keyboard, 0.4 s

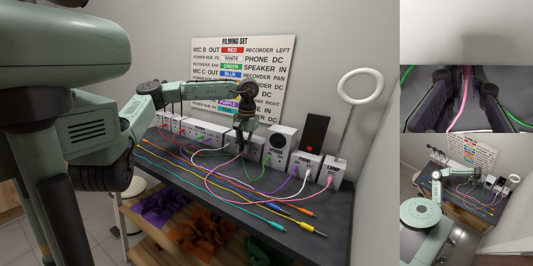R 187 348 709, 5 100 5, 79 -1 -62, 11. Base. Camera 1252, 1 37 93, 100 -3 0

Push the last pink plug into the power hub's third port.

> s1 z15
